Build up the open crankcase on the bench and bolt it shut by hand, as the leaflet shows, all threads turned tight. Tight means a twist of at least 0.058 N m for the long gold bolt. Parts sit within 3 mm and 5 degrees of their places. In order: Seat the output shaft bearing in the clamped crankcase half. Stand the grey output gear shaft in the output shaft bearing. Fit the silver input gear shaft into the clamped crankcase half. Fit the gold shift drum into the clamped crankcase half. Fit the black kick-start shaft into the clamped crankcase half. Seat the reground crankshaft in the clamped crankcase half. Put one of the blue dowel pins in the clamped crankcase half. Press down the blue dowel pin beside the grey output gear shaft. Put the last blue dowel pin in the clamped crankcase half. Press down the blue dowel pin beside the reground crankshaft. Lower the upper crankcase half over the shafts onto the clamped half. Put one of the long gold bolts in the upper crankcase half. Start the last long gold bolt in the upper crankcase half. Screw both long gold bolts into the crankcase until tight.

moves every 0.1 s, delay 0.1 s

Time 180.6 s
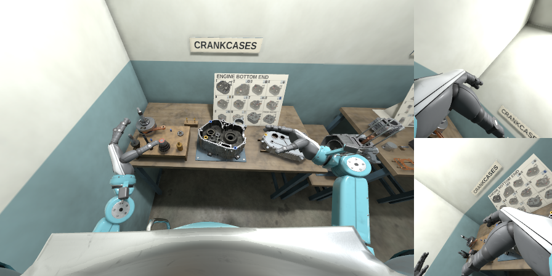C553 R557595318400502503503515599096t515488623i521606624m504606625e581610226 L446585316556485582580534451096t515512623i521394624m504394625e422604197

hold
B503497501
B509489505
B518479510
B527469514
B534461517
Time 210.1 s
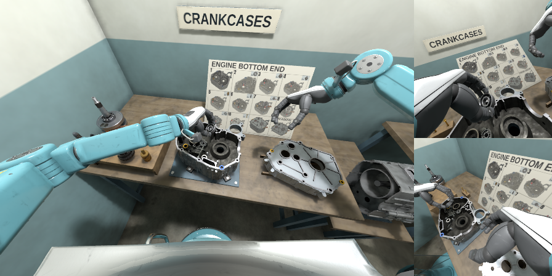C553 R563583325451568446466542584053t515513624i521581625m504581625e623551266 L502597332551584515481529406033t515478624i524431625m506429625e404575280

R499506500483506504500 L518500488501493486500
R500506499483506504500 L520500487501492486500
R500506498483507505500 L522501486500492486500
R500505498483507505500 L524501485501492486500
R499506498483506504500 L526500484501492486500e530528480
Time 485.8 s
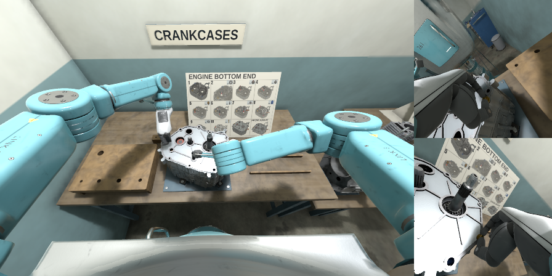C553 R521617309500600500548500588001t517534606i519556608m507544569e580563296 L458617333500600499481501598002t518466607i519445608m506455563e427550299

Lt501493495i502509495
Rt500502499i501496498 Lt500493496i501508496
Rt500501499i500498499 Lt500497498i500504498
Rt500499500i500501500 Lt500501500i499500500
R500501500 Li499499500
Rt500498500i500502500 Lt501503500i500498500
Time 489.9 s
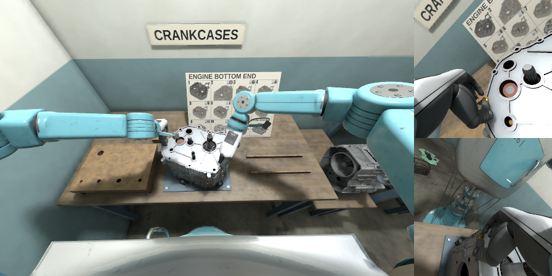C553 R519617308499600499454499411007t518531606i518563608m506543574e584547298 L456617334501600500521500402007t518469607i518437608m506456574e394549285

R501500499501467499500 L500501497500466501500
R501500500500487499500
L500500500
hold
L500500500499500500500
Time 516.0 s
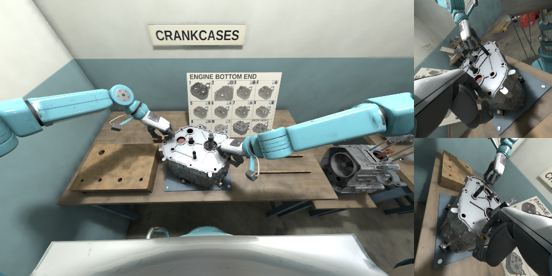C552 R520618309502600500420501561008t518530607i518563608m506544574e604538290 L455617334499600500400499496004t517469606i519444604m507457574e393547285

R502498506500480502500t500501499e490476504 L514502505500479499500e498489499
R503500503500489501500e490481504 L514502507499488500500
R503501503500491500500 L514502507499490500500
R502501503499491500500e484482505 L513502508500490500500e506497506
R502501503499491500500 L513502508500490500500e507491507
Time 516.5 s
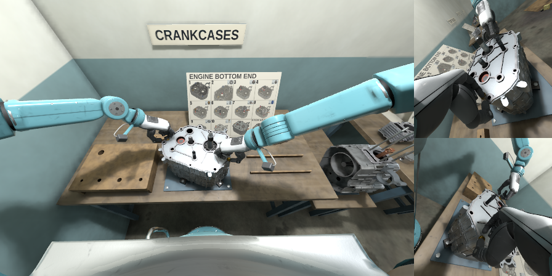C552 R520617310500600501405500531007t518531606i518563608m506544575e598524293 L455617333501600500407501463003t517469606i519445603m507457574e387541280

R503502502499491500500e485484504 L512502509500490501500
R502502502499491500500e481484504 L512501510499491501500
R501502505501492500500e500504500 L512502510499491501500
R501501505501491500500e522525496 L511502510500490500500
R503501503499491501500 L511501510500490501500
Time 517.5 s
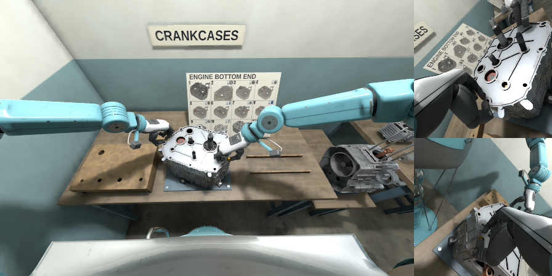C552 R519618310500600500401501487008t518531607i518563608m506544575e601535293 L456618333501600500432500427003t517469606i519446603m507457574e385537280

R500502503499465500500 L506502512500464500500
R501502502500454500500 L505502513499453500500e517519515
R501502502500446500500 L503502514499445501500e527517523
R500502502500444500500 L501502514500443501500e536516528
R500502502500444500500 L498502515500442501500e542516529
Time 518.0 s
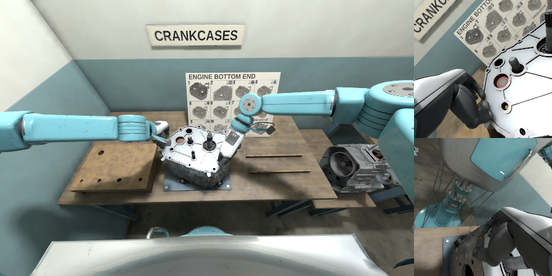C552 R519618309500600500438500421008t518531606i518563608m506544575e590545298 L457617331501600500502500400003t517469606i519445604m507457574e388547283

R500502502500444499500 L495502514500442501500e543516526
R500501503500458498500 L493502513500455501500e533512517
R498501503500480498500 L491503512500477501500
hold
R499502503500499499500 L488503511
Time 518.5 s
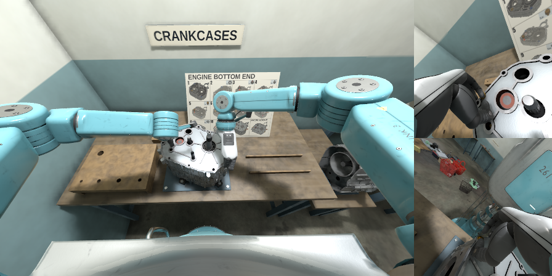C552 R519618309500600500502500400008t518531607i518563608m506544575e571546303 L458617332501600501564500423003t517469606i519445605m507457574e405553293

R499502503
hold
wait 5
Ri501495500 Lt500495500i498494507
Li499499504
Ri501495500 Li499500504
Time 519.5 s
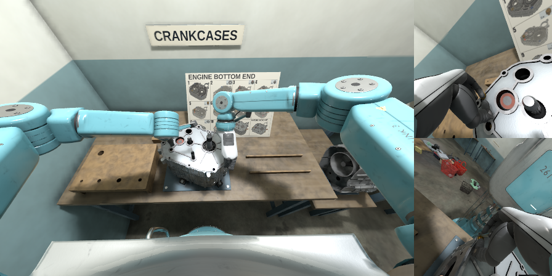C552 R519618308500600500502500400006t518531606i518561608m506544575e571546303 L458617332500600501564501423000t517467607i520448604m507457574e405553293

Ri500495500 Lt500496500i499498505
Rt500499500i500495500 Li499496505
Ri501495500 Lt501494499
Rt500501500i500499500 Lt501493498
Rt500505498i500497497m500500498 Lt501492498
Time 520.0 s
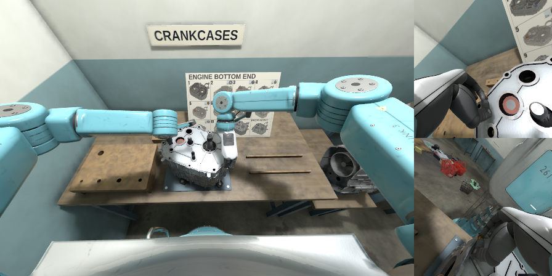C553 R519618308500600500502500400003t518531606i519554608m506544575e572546302 L457617333500600501565500424000t517466608i521455604m507457574e405553292

Rt501511496i502492495m500500497 Lt500492498
Rt502515493i503487491m500500497 Lt500492498
Rt502515492i503485490m500500497 Lt500491498
Rt501516491i501484489m500500497
Rm500500497 Lt501495497i499496504
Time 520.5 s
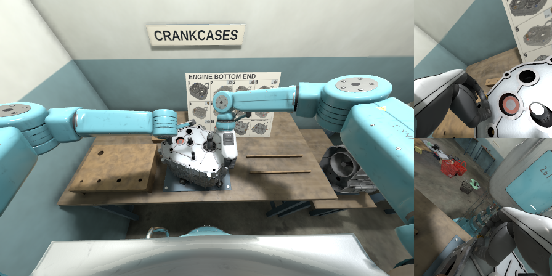C553 R519618308500600500502500400001t518534607i519555608m506544571e571546302 L457617333500600501565500424000t517466609i520454604m507457574e405553292

Rm500500497 Lt501494496i499496503m500500499
Rm500500497 Lm500500498
Li499496503m500500497
Rm500500497 Lt501493496
Lm500500497
hold
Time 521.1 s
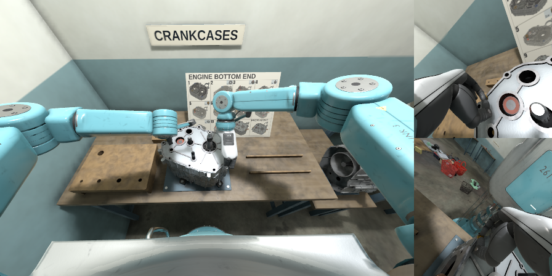C553 R519618308500600500502500400001t518534607i520555609m506544565e572546302 L457617333500600501565500424000t518467608i521455603m507457571e405553292

Rm500501498 Lm500500498
hold
Lm500500499
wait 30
R499501501500512500500 L495502504500510500500
R499502501500534500500e528500494 L495503505500532500500
R499502502500550500500t503516490i503484489 L495503506500548500500t500492497
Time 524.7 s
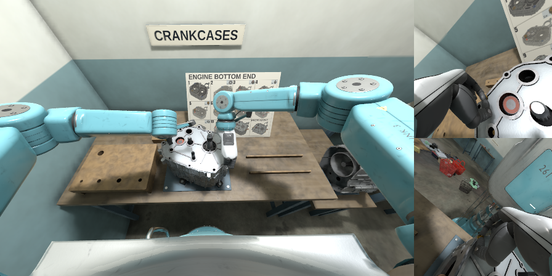C553 R519618308500600500496500400001t518534607i520555609m506545563e573546302 L457617333501600501560500420000t518467608i521455603m507457569e404553291

R499502502500555500500e546498486 L496502506499554501500i499496504e462484476
R499502503499556501500 L498502506499556501500e467482477
R500502503499557501500 L499503506499556500500e476480482
R500502503499550501500 L500503506500549499500e487480490
R501502502500538501500t501516491i503485491 L501502505501538499500i499496503m500499498e497478499
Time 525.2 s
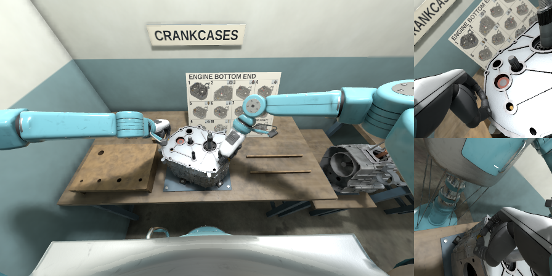C553 R519617310500600500416501446000t518534607i519554607m506545563e595543295 L457618333500600499469499405000t517464607i521455603m507457568e387544281

R501502501500530500500 L501502505500529500500t500496498i499494504m500499499
R500502501499527500500e503478498 L502502505499526500500
R501503502499525500500 L502501505500524500500t500496498
R501503502500521500500e491471503 L503501506501521500500t500496498i499494503e506497506
R501503501500518500500e486468507 L503501505500517500500e502511502
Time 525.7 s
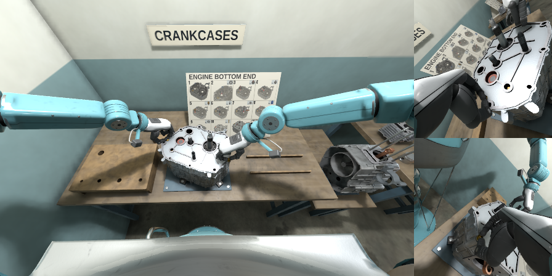C553 R519617310500600500400500496001t516534607i519554608m506545563e601533291 L457618334500600499426500433000t517466607i521455603m507456567e388533282

R501503501500516500500e487476505 L504501505499516500500i499493504e500518500
R501503500499515501500e501499499 L504501505500516500500e501519501
R501503500499515501500t505517490i503485490 L505501505500515500500m499500501e502520501
R501503500499516500500 L505501505500515500500e504519503
R501503500499519500500 L505501504500518500500e507520504
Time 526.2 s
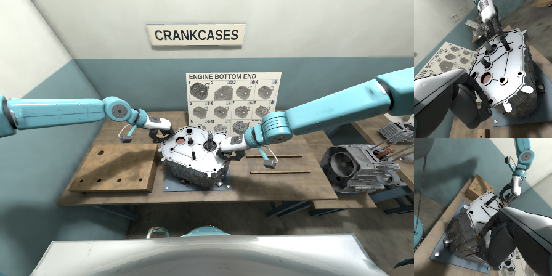C553 R520617310500600500404500529000t514534607i519554608m506545563e600527291 L456618334500600500408500462000t518466607i521455603m507456568e387541281

R502504500500531500500 L506501504500531501500e516522511
R502504500500545499500 L506501503499545501500e529519521
R503503500500554500500 L507501501499553500500e540515528
R503503500500556501500 L507501500499556500500i499495504e548510530
R502503499501557501500 L507501498499556500500e554506530
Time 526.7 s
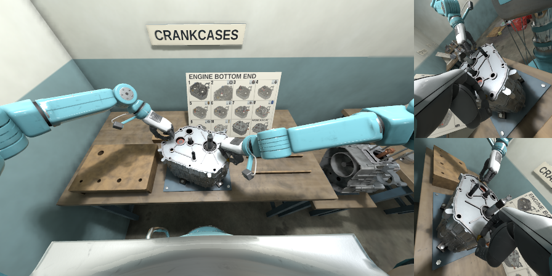C553 R520617310501600500433501574000t515534607i519554608m506545563e605546288 L456617334499600500401499514000t517466607i521454603m506456568e396550287

R502503499501557500500t506517489 L507502497499557500500e558503526
R501503498500557500500 L506502496499557501500e558498522
R500502498500554500500e451521514 L505501495499554501500e552497516
R499502498501536499500 L504501495499536501500t500495498e532498508
R498502499501515499500 L503501495499516501500
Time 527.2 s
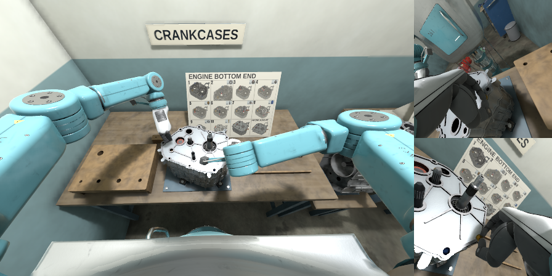C553 R521617309499600499527501596000t514534607i519553608m506545563e584561295 L457617334500600501459499591000t517466607i521454603m506456568e424550298

Rt509517489i503486491
R498502500500501500500
L503501495499500500500
Li499495503
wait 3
Lt500494498
hold
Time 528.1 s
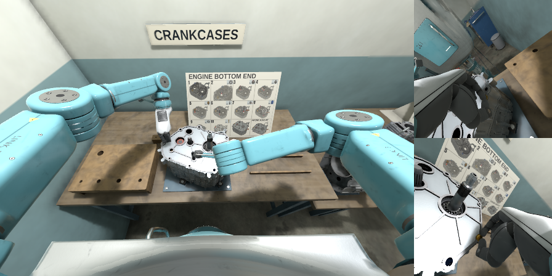C553 R521617309500600500548500588000t513534607i519553608m506545563e581562296 L457617334500600500480500598000t517466607i521454603m506456568e427550299

Rt510518489i503487492e499511496
Rt509516490i502488493e500518493
Rt505508496i501494497e500516493 Lt500495498i499494504
R497501500t500499500i501500500 L502500495t500499498i498488504m500501503
R497500500i500501500 Lt500503499i497483505m500501505
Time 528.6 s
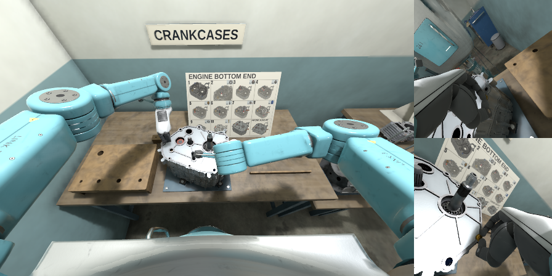C553 R521617309500600500548500588000t513534607i519553608m506545563e581567293 L457617334500600500480500598000t517466608i521454603m506456568e427550299

R498499500t500498500i500502500 L502498494i497482504m500500505
R500497499500495500500t500497500i499503500 L502491493i496480506m500500502
R500496498500487500500t500495500i499504500 L502483493500500500500i496479507m500500502
R500498500500472500500t502497499i499508500m500499505 L496479498501496500500i499493502m500500501
R499500503500456500500t503500499m500500506 L490479499501493500500i500502500
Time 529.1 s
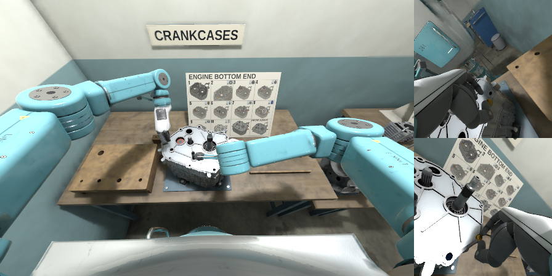C553 R521616309500600500536500593007t513529607i519557608m506545563e583566294 L457613333500600500480500598010t517469607i517432609m506457574e425548299

R499500502500447500500t503502499m500500506e546471488 L483481497503488499500i501505499
R499500500500445500500m500500506 L478485495504485499500
R499500500500445500500t502501500m500499505e540470482 L475489495504483499500
R499500500499445501500m500499504 L474492495504482498500
R499500501499449501500 L476493495504483498500
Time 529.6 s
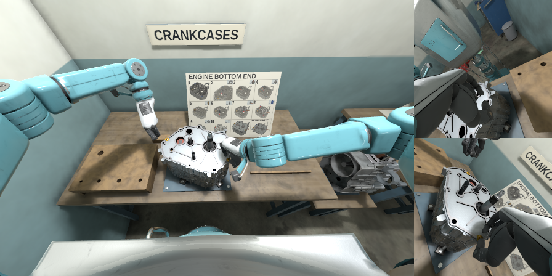C553 R520617309501600500444501583008t517531606i518563608m506544573e603552287 L447605331500600507456494590008t517469607i518436608m506457574e407543294

R498499500499455501500e504467502 L479494496503485498500e470493481
R498499500499460501500 L481494497503487499500
R499499501500466501500 L484496497503489499500
R500499502501472501500 L487496497502491499500
R499500501500475500500e491497506 L488497498502492500500
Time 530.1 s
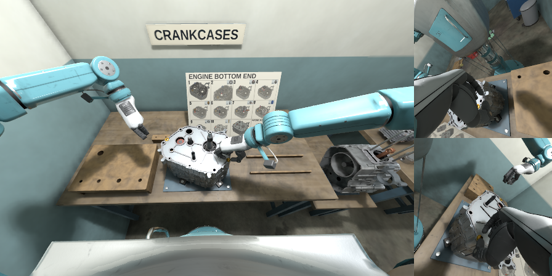C553 R520616309500600500403500523007t518531606i518563608m506543574e605535288 L437601329501599513435490576008t517469607i518436608m506457574e392540284

R499500500500475500500e499519501 L488497498502492500500
R499501499499476500500 L485496497502489499500
R500501498500477500500 L479494496504485499500
R499502498500478500500 L475493495505483499500
R499503499500479500500 L474493495505482498500
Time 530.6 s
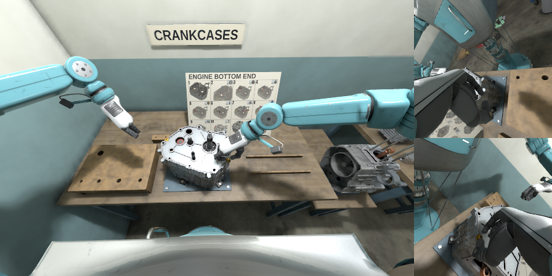C553 R519617309500600500402500481007t518531606i518563608m506543574e602540290 L428599328498598519421487560008t517469607i518436608m506457574e383539276

R499503500500484500500 L475493495504483498500
R500502500 L476493496504484499500
L480494496503486499500
R501501500500500500500 L487496497502490499500
L493498499501495499500
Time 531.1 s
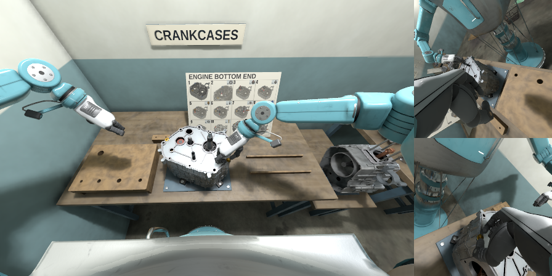C553 R519618309500600500407500464007t518531606i518563608m506543574e600544292 L416596326494597525407486534008t517469607i518436608m506457574e373538262

L497500500501498500500
hold
hold
Ri499500501
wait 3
Rt500505500i501495500
hold
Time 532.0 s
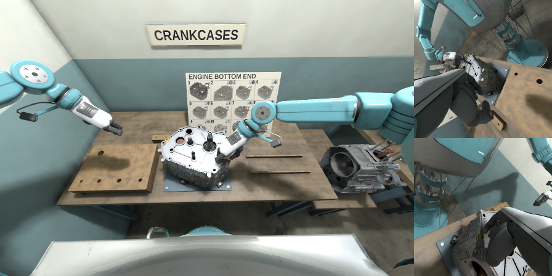C553 R519618309500600500407500464007t518531606i518562608m506543574e600544291 L415595326494596526406486531008t517469607i518436608m506457574e371538259

Ri501495500
Rt500498500i500495500
L499500500
hold
R500501500t501506497i501495497m500500499
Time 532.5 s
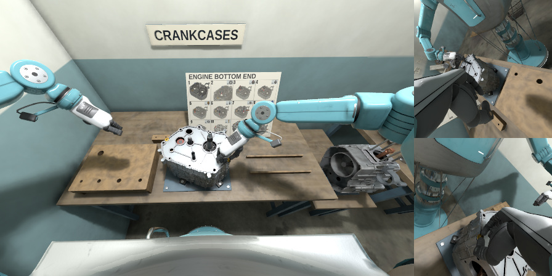C553 R519618309500600500407500464002t518533607i519556608m506543574e600544291 L415595326494596526406486531008t517469607i518436608m506457574e371538259

Rt502514492i503489492m500500497
Rt502519489i504484488
Rm500500497
Rt502520489i504482488m500500497
Rt502520488m500500497
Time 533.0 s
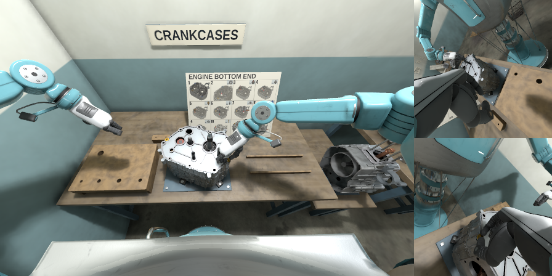C553 R519618309500600500407500464001t518534606i519556608m507544570e600544291 L415595326494596526406486531008t517469607i518436608m506457574e371538259

R500501500500508500500m500500497
R501502501500522500500e509489495
R501502501500533500500i504482487m500500497
R501502502500535500500e504472498
R501502501500531500500m500500497e503481498
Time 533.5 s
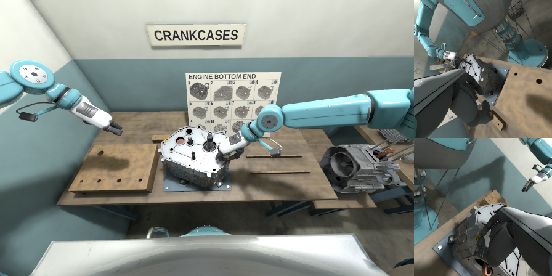C553 R519618310501600500400501496000t516534607i519556608m507544566e602540290 L415595326494596526406486531008t517469607i518436608m506457574e371538259

R501502500500527500500e509502494
R501502499499527501500e515523489
R501502499499530501500t506519488m500501499 Le500497500
R501502500500537500500
R501502499500544500500t507520488i504481487m500501499
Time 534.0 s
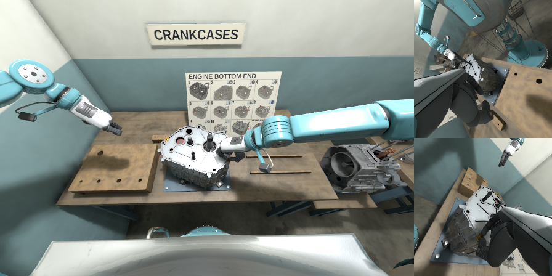C553 R520618310500600499412501547000t514535606i519555608m507544563e607541286 L415595326494596526406486531008t517469607i518436608m506457574e371538259

R502501499500551500500
R501501499500555500500
R500501498501557501500e464533515
R499501495501555501500t505516490
R497500494501538500500t506515491i504483489
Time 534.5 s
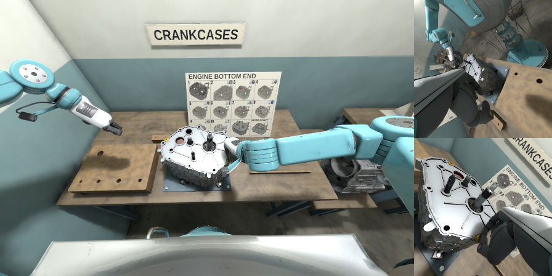C553 R521618310500600500486500599000t515543604i520551606m507545563e600559287 L415595326494597525406486531008t517469607i518436608m506456574e371537259

R497499493500517500500t505513492
Ri503485490
Rt506513492i504484489
hold
Ri504483488
Rt507514491
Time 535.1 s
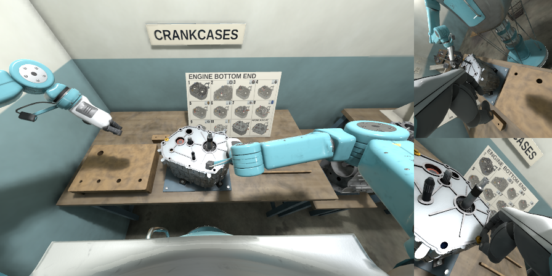C553 R521618310500600501511499599000t513546603i520549607m507545563e592565290 L415595326494597525406486531008t517469607i518436608m506456574e371537259

Ri504483487
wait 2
Rt507510494i503486490m500500501
R498500495t506498500i501498497m500498504
R498499495499499500500t504488503i499510501m500497508
R498498495t503485504i498513501m500500506
R497498497500494500500t504487504m499500506
R496497499500486500500t506489503m499501505e509490499
